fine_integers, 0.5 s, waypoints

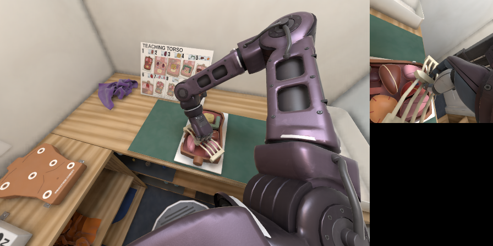R 339 -208 128, 0 0 -100, -98 -22 0, 7, tips 13 26 105, 13 53 105, 6 38 53, -8 36 47, -18 35 43. Base. Camera 119 -33 575, 56 -24 -79, -40 -91 0
33888,-20769,12781,-24531,19609,-68,707,1284,2599,10471,1343,5312,10548,587,3819,5314,-839,3592,4719,-1834,3543,4298,0,0,0

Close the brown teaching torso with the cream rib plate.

33795,-20783,12839,-28778,12750,-46,0,1486,4488,9847,1595,3542,9871,586,3829,5318,-880,3529,4772,-1806,3550,4309,4,1,4
